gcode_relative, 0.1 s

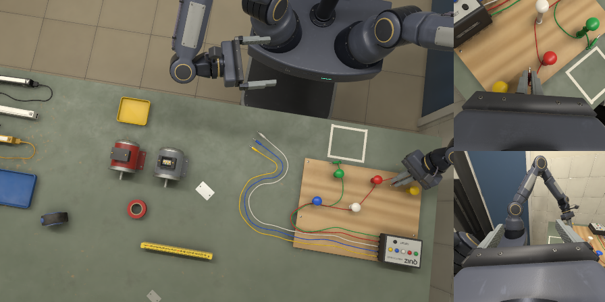R 290 -158 1152, -30 95 -7, 95 30 5, 110. L 490 334 876, 40 -35 -85, -65 -76 0, 6. Base. Camera 674 -181 2056, -14 -4 -99, -21 98 -1

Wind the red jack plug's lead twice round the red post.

T2 G91 G1 X-22.3 Y-0.7 Z0.1 A0.7 B0.7 C0.1 S0.3
